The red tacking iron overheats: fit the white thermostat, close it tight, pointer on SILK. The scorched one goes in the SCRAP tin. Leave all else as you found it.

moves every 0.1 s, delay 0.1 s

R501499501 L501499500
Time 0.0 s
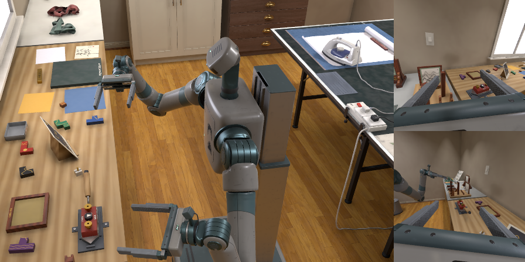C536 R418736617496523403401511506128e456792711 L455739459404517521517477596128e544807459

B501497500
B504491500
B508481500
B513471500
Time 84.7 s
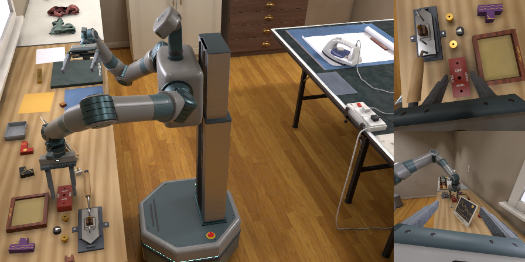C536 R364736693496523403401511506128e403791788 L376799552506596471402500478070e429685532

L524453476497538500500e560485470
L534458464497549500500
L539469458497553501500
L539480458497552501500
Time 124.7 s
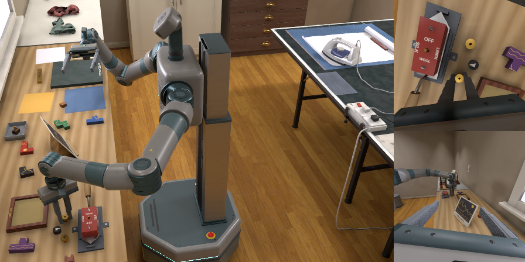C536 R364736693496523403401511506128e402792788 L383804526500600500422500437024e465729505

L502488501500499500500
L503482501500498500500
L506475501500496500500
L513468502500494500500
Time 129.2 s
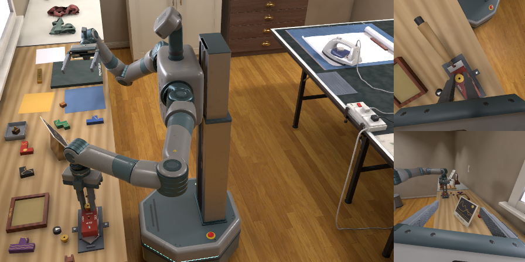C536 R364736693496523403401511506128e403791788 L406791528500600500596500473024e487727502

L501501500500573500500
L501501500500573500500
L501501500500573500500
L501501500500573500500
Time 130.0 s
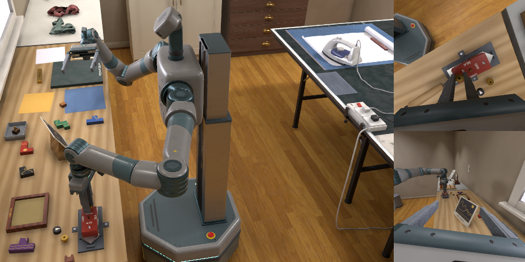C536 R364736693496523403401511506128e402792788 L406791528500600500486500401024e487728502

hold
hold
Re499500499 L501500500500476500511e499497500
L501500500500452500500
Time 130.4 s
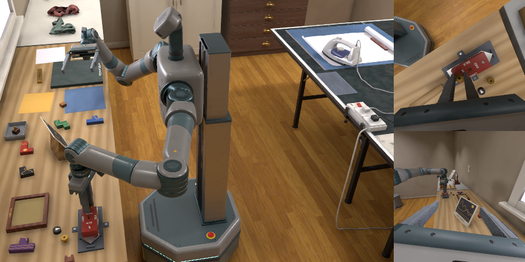C536 R364736693496523403401511506128e402792788 L406791528500600500485500401024e487728502

L501499500500435500500
L501498501500429500500
L501498501500427500500
L501499501500427500500
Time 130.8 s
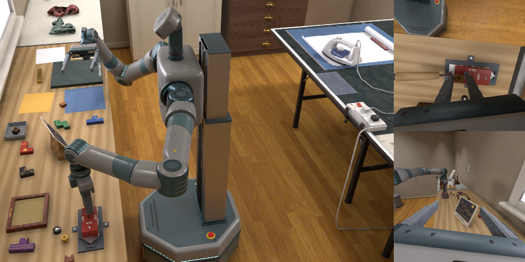C536 R364736693496523403401511506128e402792788 L406791528500600500554500416035e487727502

L501499501500427500500
L501499501500427500500e498498501
L501499500500427500500
L500499500500427500500
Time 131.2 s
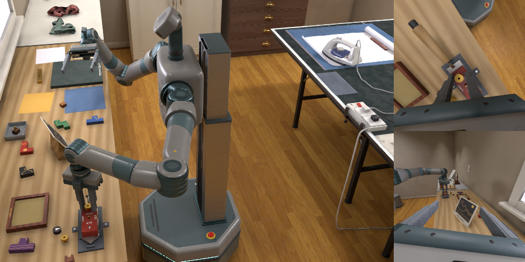C536 R364736693496523403401511506128e402792788 L406791528500600500599500486035e487728502

L501499501500426500500
L501499501500426500500
L501499501500426500500
Re498500499 L501499501500427500500e498497500
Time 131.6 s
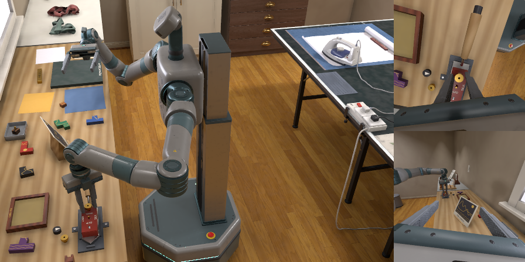C536 R364736693496523403401511506128e403791788 L406791528500600500575499566035e487727502

L501499500500427500500
L500498500499427500500
L501499500500427500500
L501499501500427500500
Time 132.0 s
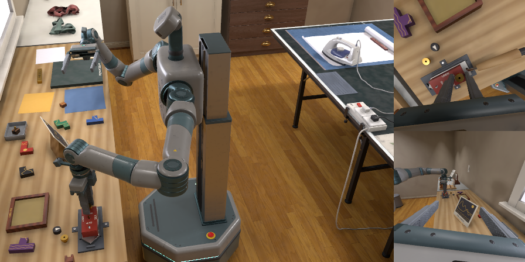C536 R364736693496523403401511506128e403792788 L406791528500600500500500600035e487727502

L501499501500426500500
L501499501500426500500
L500499501500427500500
Re499500499 L501499501500427500500e498497500
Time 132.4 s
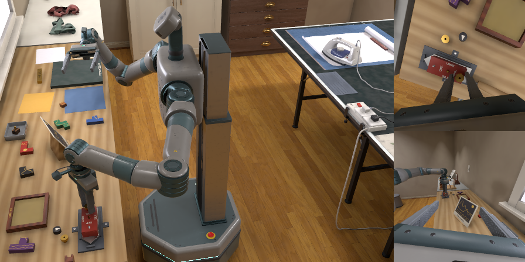C536 R364736693496523403401511506128e403792788 L406791528500600501424499565035e487727502

L501499501500427500500
L501499500500426500500
L501499500500430500480
L501499500500465499500
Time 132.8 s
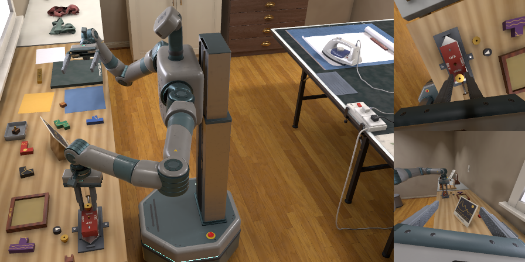C536 R364736693496523403401511506128e403792788 L406791528499600500401499486035e488727502

L501499501500511500500
L501499501500548500500
L501499501500566500500
L501499501500572500500
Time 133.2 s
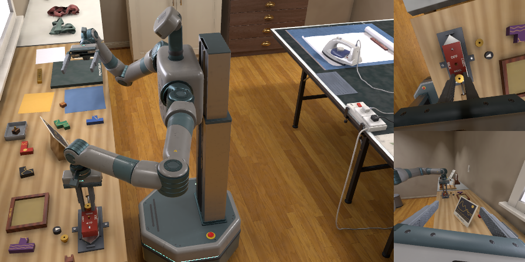C536 R364736693496523403401511506128e403792787 L406791528500600500400500496024e488727502

Re499500499 L501499501500574500500e498498500
L502499501500574500500
L502499501500573500500
L502499501500573500500
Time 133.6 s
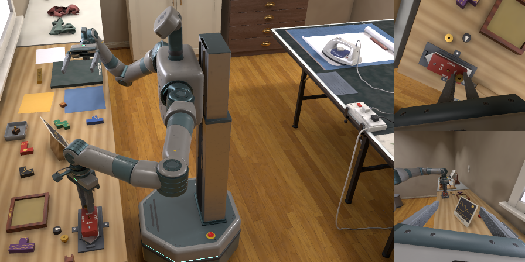C536 R364736693496523403401511506128e402792787 L406791528500600500432500573024e487727502

L502499501500573500500
L502499501500574500500
L502499501500574500500
Re499500500 L502499500500574500500e498497500
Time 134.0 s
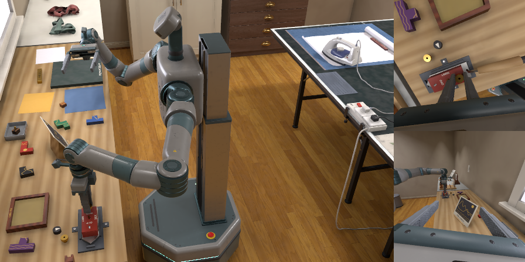C536 R364736693496523403401511506128e402792787 L406791528500600500510500599024e487728502

L502499500500573500500
L502499500500573500500
L502499500500573500500
L502499500500574500500
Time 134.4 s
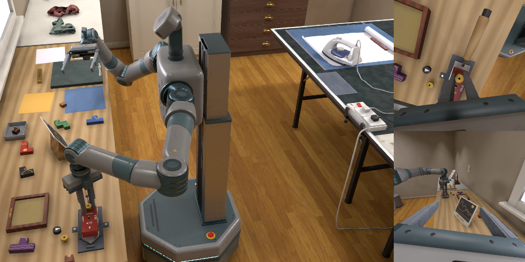C536 R364736693496523403401511506128e402792788 L406791528500600500582500558024e487727502

L502499500500574499500
L502499500500574500500
L501499500500573500500
L501499500500573500500e499498501
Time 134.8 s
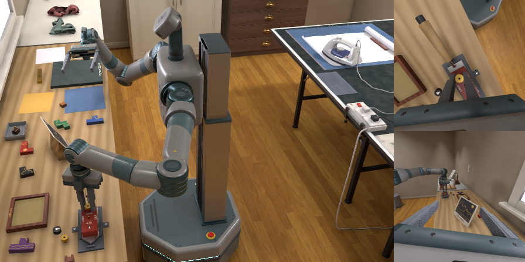C536 R364736693496523403401511506128e402792788 L406791528500600500597500476024e487728502

L501499500499573500500
L501499500499574500500
L501499500500574500500
L501499500500573500500
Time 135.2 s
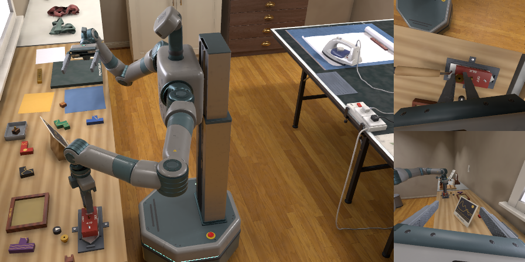C536 R364736693496523403401511506128e403791788 L406791528500600500545500411024e487727502

L501499500500558500500
L501499500500536500500
hold
hold
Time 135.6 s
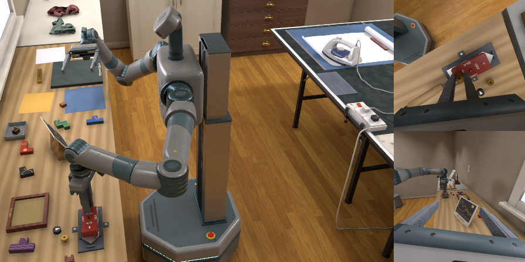C536 R364736693496523403401511506128e403792788 L406791528500600500486500401024e487728502

hold
hold
L501499500500476500511
Re498500499 L501499500500452500500e499497500
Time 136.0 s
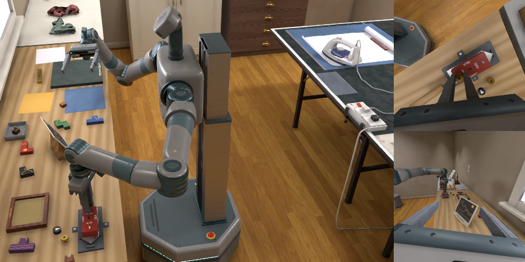C536 R364736693496523403401511506128e403791788 L406791528500600500485500401026e487728502

L501499501500435500500
L501498501500429500500
L501499501500427500500
L501499501500427500500
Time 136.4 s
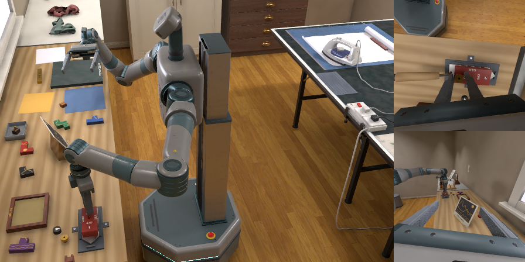C536 R364736693496523403401511506128e402792788 L406791528500600500554500416035e487727502

L501499501499427500500
L501499501499427500500
L500499501500426500500e498498501
L500499501500426500500
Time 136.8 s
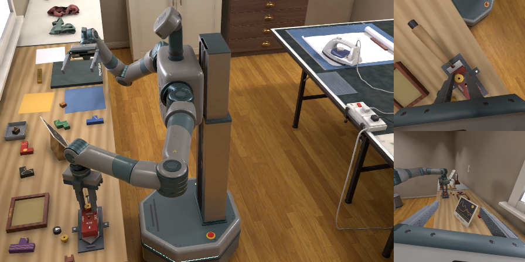C536 R364736693496523403401511506128e402792788 L406791528501600500599499486035e487728502

L501499500500427500500
L501499501500427500500
L501499500500427500500
L501499501500426501500
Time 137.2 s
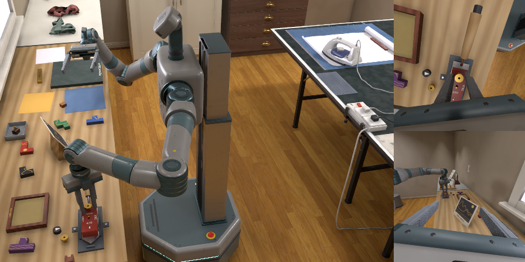C536 R364736693496523403401511506128e403792788 L406792528501600500576499566035e487727502

L501499501500426500500
Re498500499 L501499501500427500500e499497500
L500499500500427500500
L500498500499427500500
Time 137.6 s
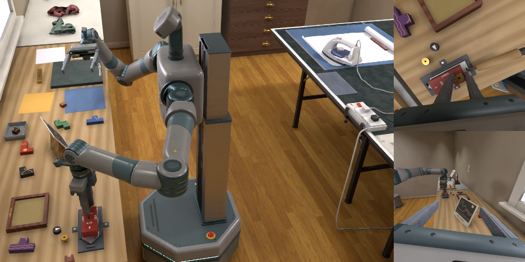C536 R364736693496523403401511506128e403792788 L406792528500600501500499600035e487727502

L501499500499427500500
L501499501500427500500
L501499501500426500500
L501499501500426500500
